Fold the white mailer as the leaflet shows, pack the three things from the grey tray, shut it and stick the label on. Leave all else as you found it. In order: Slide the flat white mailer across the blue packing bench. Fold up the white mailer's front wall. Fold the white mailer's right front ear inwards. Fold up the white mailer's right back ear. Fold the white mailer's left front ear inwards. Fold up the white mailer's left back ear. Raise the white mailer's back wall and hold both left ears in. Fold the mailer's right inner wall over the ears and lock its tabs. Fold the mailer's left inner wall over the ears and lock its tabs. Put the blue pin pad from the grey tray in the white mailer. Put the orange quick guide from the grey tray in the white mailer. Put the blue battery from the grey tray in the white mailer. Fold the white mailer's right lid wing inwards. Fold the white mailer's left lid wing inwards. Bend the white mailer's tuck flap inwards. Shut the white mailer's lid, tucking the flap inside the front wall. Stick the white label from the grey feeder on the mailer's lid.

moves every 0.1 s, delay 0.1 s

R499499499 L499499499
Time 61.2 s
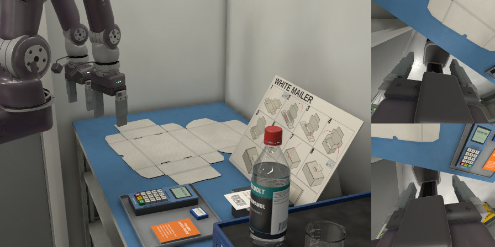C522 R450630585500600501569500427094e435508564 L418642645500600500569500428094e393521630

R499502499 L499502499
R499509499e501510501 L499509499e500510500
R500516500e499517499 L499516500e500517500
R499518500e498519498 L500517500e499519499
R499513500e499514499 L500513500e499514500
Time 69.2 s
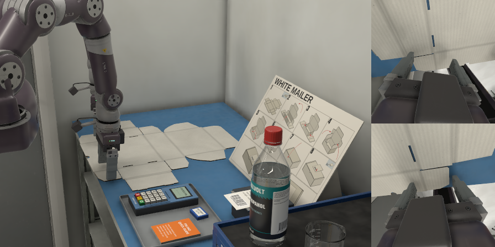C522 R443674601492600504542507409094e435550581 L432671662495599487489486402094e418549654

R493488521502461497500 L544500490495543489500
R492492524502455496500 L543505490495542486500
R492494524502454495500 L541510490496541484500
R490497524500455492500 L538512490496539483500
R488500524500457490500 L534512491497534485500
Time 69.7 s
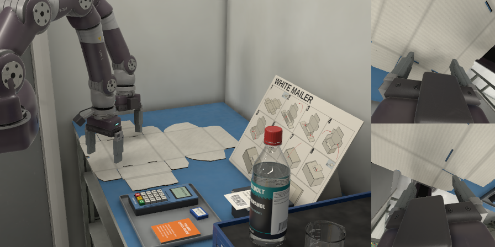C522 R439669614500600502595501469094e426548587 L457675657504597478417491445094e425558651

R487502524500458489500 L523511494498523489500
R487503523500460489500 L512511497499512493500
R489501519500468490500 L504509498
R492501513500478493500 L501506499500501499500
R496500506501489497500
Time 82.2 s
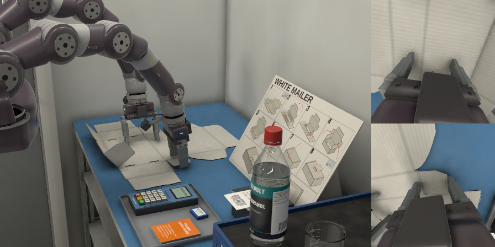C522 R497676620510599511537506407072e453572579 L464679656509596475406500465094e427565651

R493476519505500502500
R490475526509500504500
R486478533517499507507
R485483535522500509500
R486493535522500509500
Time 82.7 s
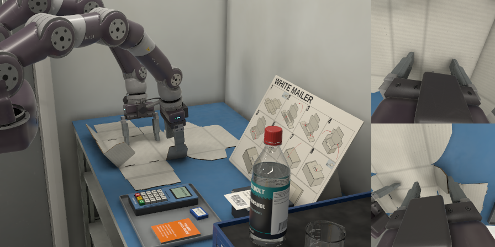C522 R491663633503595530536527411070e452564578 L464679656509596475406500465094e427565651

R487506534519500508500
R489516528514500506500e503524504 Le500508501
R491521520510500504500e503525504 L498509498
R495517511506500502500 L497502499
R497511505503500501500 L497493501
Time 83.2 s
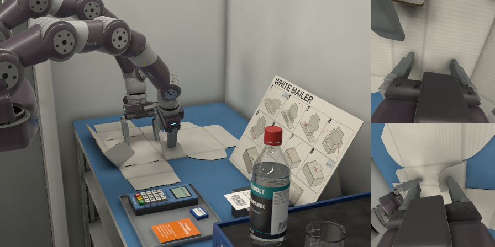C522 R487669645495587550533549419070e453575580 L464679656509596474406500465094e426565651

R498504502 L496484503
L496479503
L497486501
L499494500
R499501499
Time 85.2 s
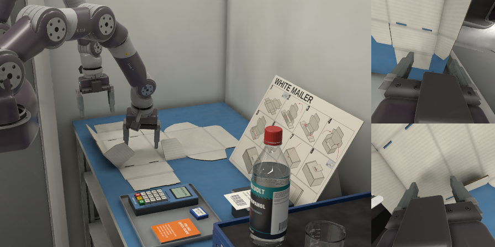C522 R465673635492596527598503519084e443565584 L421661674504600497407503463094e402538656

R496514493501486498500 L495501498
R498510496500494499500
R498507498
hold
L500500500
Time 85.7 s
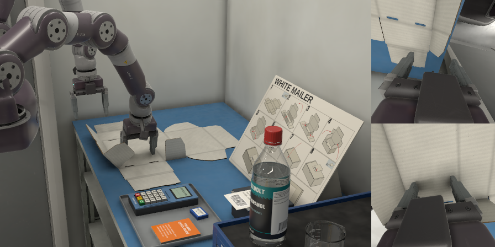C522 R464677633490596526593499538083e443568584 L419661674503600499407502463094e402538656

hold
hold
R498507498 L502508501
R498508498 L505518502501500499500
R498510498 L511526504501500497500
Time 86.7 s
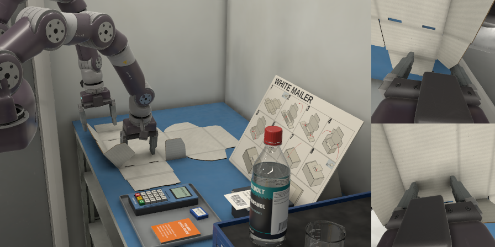C522 R463677633491596526593499538083e443569584 L427672678508600499407507463094e407551660

R505502502500500501500 L499504500501500501500 B500500500
hold
R503502502500500500500
hold
hold
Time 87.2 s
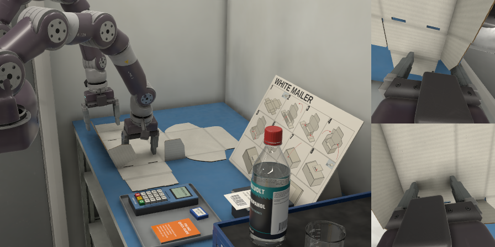C522 R465677633491596525593499538084e443568584 L428673678507600499407506464094e407551660

hold
R499503500 L500500500
R498504500 L501501499501500499500
R498507500 L505503500502500497500
R498510500 L510504501502500495500
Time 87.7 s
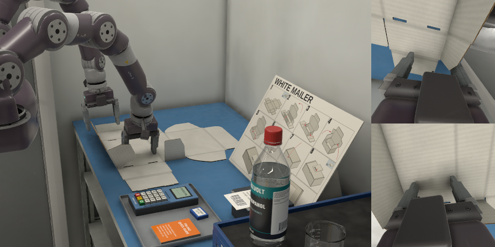C522 R465677633491596525593499538084e443569584 L428674678508600500407508463094e407552659

R498511500 L518504504501500495500
R498512500 L525502507499500496500
R498513500 L529501505497500498500
L530500501495500499500
L531499493494501502500
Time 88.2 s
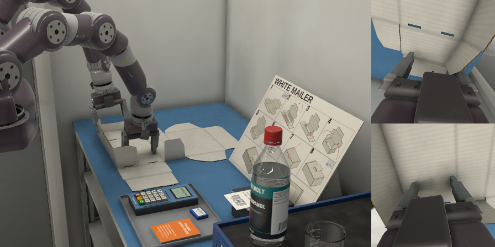C522 R465677633491596525593499538084e443569584 L440675680514599497408512463094e410556659

L531499485494501504500
L528499476495501507500
L522499469496501509500
L510501464498501509500
L498504464499500507500
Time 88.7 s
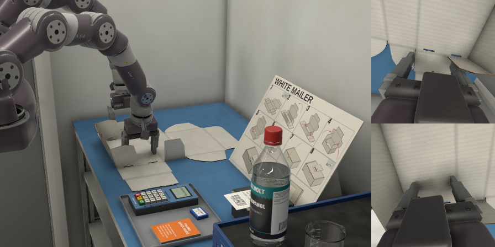C522 R465677633491596525593499538084e443569584 L452675669503599490407499465094e422559652

L489504469500500505500
L484504477500500503500
L484504485
L489502492
L497497498
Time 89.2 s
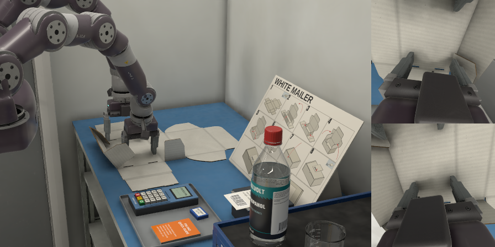C522 R465677633491596525593499538084e443569584 L446677656497599490407493465094e422556647

L504490502
L512477507500500499500
L518465512501499497500
L520459516502494496500
L518462518501488496500
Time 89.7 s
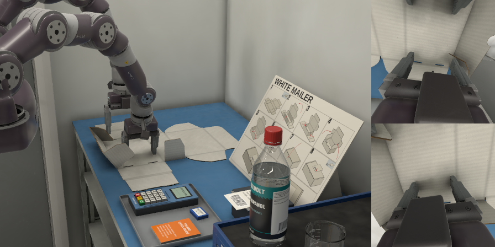C522 R465677633491596525593499538084e443569584 L450665659500600491407497463094e420547646

L515474522501475498500
L512487526501463499500
L510495528500456500500
L510499528500454499500
L512508528499453499500
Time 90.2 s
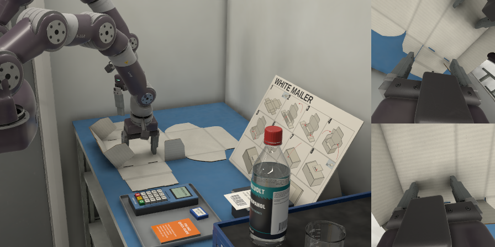C522 R465677633491596525593499538084e443569584 L457656671507600495443500418094e418545650

L515518527498453498500
L518527526496454496500
L520531523496456495500
L516528518497465496500
L511520512498476497500
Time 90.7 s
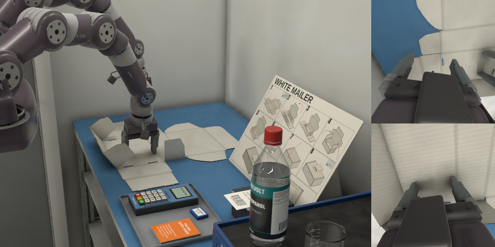C522 R465677633491596525593499538084e443569584 L465667684514599498520495402094e421559658

L507510507499487498500
hold
hold
hold
hold
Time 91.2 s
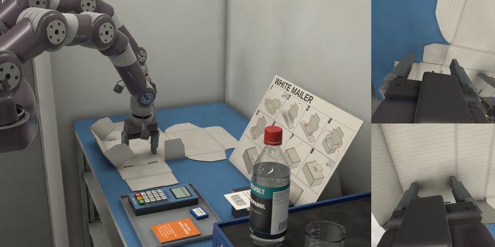C522 R465677633491596525593499538084e443569584 L467671687517599499536493407094e422562659

hold
L501501500
L502502501
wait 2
L500500500
hold
L501503500500500500476
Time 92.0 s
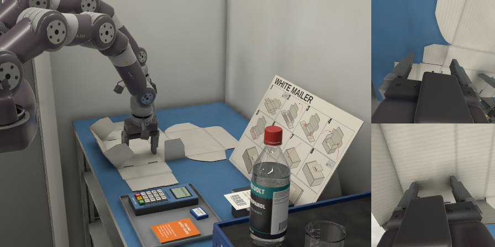C522 R465677633491596525593499538084e443569584 L468671687517599499536493407094e422563659

L501509499
L501515498500501501500
L501520497
L502519496499501501500
L502514494
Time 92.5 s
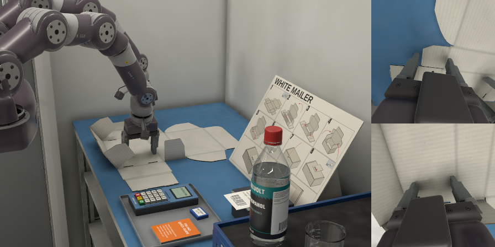C522 R465677633491596525593499538084e443569584 L468678686516599498535493407070e424569659

L503507494500500500500
L503503494
hold
L502502496
hold
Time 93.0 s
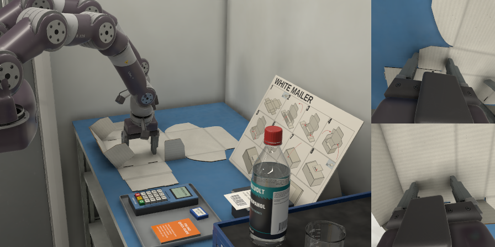C522 R465677633491596525593499538084e443569584 L469680685515599500535494407072e424570658

hold
L502501496
L502499496
L502498496
L502498496
L502499496
hold
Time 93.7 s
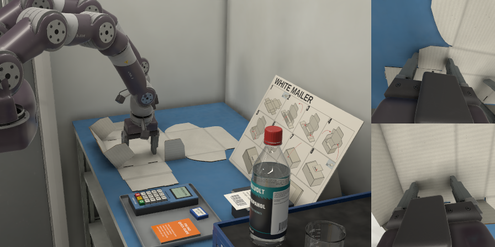C522 R465677633491596525593499538084e443569584 L469679685515599500535494406072e424569658

hold
L502499496
L502497496
L502493495
L503489494
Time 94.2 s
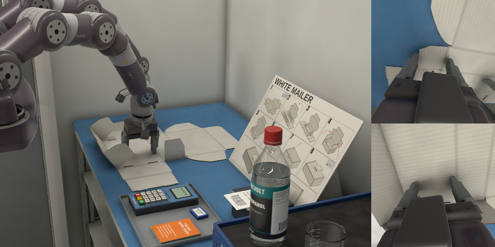C522 R465677633491596525593499538084e443569584 L469677684515599500535494406072e424568658

L503485492
L504485491
L502491495
L500499500
L498510505
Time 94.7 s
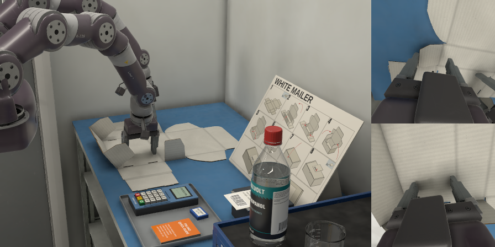C522 R465677633491596525593499538084e443569584 L469672683515599499535494406071e424563657

L498517507
L499518504
L501513500
L502504496
L503495493
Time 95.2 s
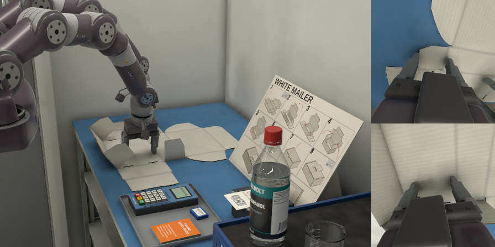C522 R465677633491596525593499538084e443569584 L469678685516599499535493406072e424569658

L505487490
L506481486
L509477479496500499500
L511478471492500497500
L514483464488500496500
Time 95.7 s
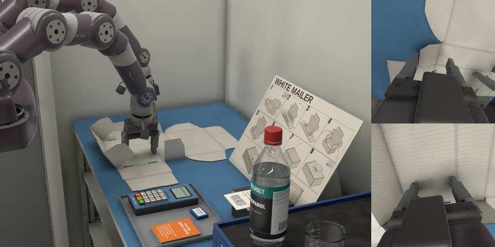C522 R465677633491596525593499538084e443569584 L471668678516599496535491407071e424559654

L515487463486500495500
L514499464487501495500
L513511466490501496500
L511520473493500498500
L508523481495500498500
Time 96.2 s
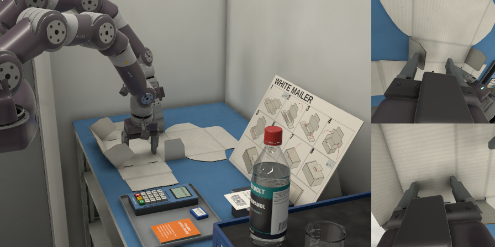C522 R465677633491596525593499538084e443569584 L478669660522595479534472410070e427561650

L505519489
L502512495
L501506499
L500503500499500500500
hold
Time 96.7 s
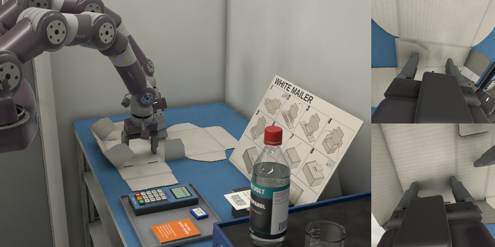C522 R465677633491596525593499538084e443569584 L479675657524594477533470411070e428567650

hold
L500492501504500501524
L499482503508502503500
L497471505513511504500
L494467508516521505500
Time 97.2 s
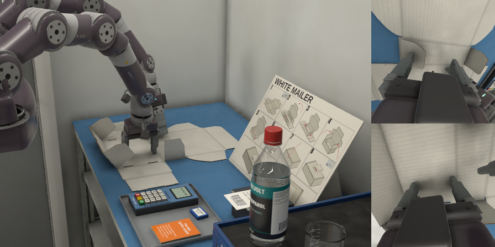C522 R465677633491596525593499538084e443569584 L478668658520597485528480406094e428559647

L492470513516532504500
L491478516515540503500
L492487520512544503500
L493494522510546503500
L494498523509546503500
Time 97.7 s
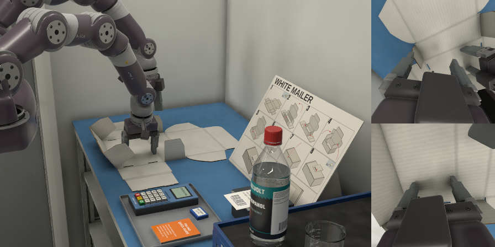C522 R465677633491596525593499538084e443569584 L474658667511599499460503409094e426551645

L494500522508546503500
L495505520507544502500
L497512517505540502500
L499521512504529501500
L499527506502517501500
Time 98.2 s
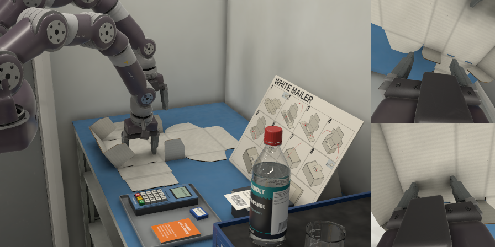C522 R465677633491596525593499538084e443569584 L471663676508600503409509459094e426555650

L497526501501507500500
L495520498
L491509496
L489497495500500501500
L486486495499500503500
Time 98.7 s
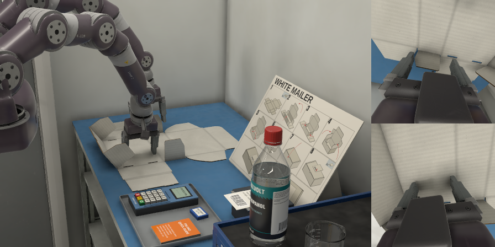C522 R465677633491596525593499538084e443569584 L468670675508600503407509466094e426559650

L480481493497499507500
L475481491496499510500
L470484488495500514500
L468489488494500516500
L467495488494500516500
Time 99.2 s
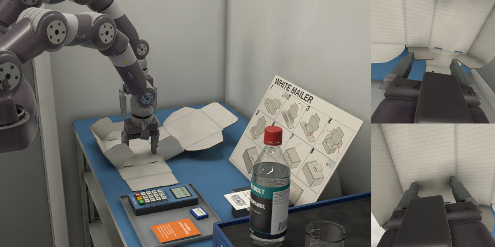C522 R465677633491596525593499538084e443569584 L456658671491600497407491465094e423549649

L470502488495500513500
L473507490496500510500
L478510491
L482511493498499503500
L489513496500500496500
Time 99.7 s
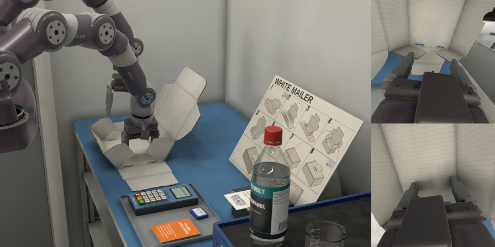C522 R465677633491596525593499538084e444569584 L446658667484599495408484465094e421546648

L496513499503500491500
L501510501503500490500
L505508502502500493500
L503507501500500497500
hold
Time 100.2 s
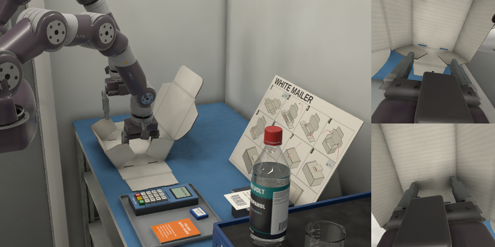C522 R465677633491596525593499538084e443569584 L447660667501600501406501465094e417543648

hold
L498511498499500501460
L499514497499500501460
L500518497499499501460
L501517497500499500460
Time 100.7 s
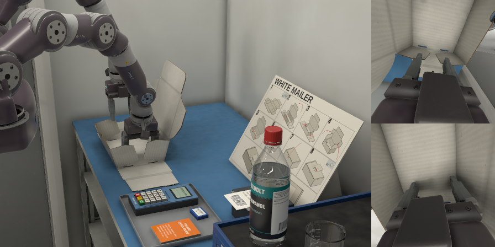C522 R465677633491596525593499538084e444569584 L447662667501600501406501465051e418545648

L501519495499500501460
L503513495499500501488
L503510494
L503509493
hold
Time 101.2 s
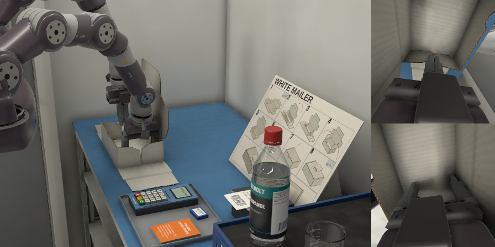C522 R465677633491596525593499538084e444569584 L448666664500600501406501465004e420548647

hold
hold
R495504499 L500508500499500501513
R493494497500501501500
R491478491 L500508500
R496461487499502501500 L500510500
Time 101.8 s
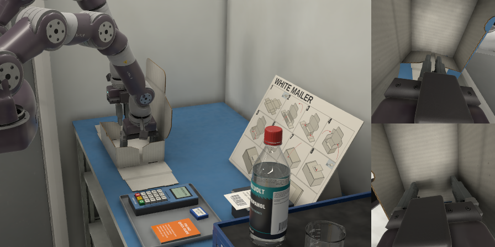C522 R463676632490596525593500537084e442564583 L448665664500600500406500465014e420547646

R501457479496504500500
R506461474494508500500
R508472469493517501500 L500510500
R510484465492527503500
R510494463491536504500
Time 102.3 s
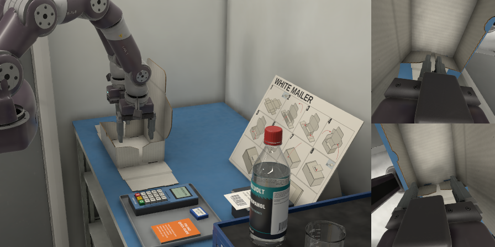C522 R464658619493598519598503520084e441546575 L448665664500600500406500465015e420547646

R511499463491541504500
R513504464493543504500
R515509465494543503500
R517515467496543503500
R518520470497544502500
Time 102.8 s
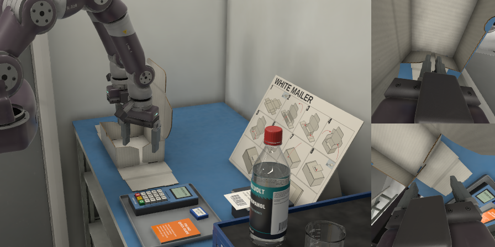C522 R470659600497599511586508449084e447544569 L448665664500600500406500465015e420547646

R519522471498543501500
R518521473499541501500
R514517478499533500500
R510512485499523500500
R505506493499511500500
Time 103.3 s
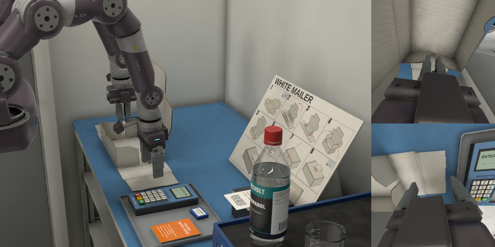C522 R479670585502599510530509405084e455550564 L448665664500600500406500465015e420547646

hold
hold
hold
R501500501500500500500
R501501501500500500476
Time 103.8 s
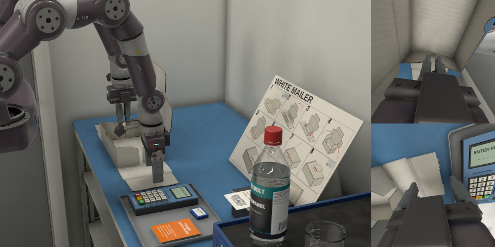C522 R480670585502600510527509404084e455550564 L448665664500600500406500465015e420547646

R500506502500501500500
R500511503
R500516503499501499500
R500519504499501499500
R499515506
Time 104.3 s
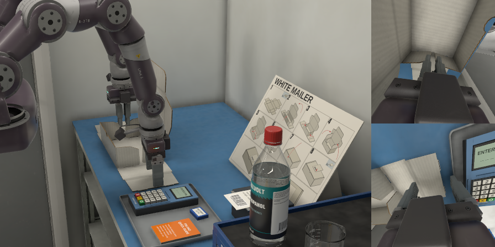C522 R480675585503600509526508404062e456556566 L448665664500600500406500465015e420547646

R498509507
R498503506
R498501505
hold
R499501505
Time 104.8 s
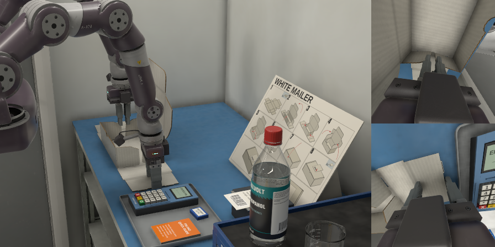C522 R479678587503600508525507404061e456557568 L448665663500600500406500465015e420547646

hold
R499501505501501500500
hold
hold
R499500505
